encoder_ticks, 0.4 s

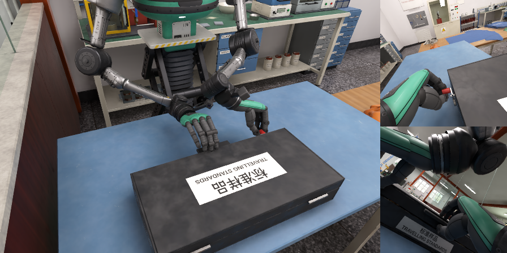R joints 12 31 -55 93 -84 -54 115, 513 -111 80, 86 -1 -52, 52 0 86, 20, tips 14 29 125, 20 64 125, 4 64 125, -13 65 121, -27 67 109. L joints 36 -3 -54 69 -20 -114 143, 501 70 60, 41 14 -90, 10 -99 -11, 0, tips 15 -43 122, 21 -53 125, 4 -50 124, -13 -48 122, -28 -50 110. Torso joints 341. Base. Camera 953 -378 546, -72 33 -61, 41 91 1
2180,2396,1425,3105,1092,1435,3351,20,14,29,125,20,64,125,4,64,125,-13,65,121,-27,67,109,2460,2018,1434,2834,1817,756,3670,0,15,-43,122,21,-53,125,4,-50,124,-13,-48,122,-28,-50,110,341,0,0,2048

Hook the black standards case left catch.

2180,2396,1424,3103,1091,1435,3353,18,15,30,125,21,62,125,4,62,125,-13,65,121,-27,67,109,2447,2019,1454,2847,1806,763,3660,0,18,-55,117,20,-41,120,4,-48,123,-13,-47,122,-28,-50,110,341,0,0,2048
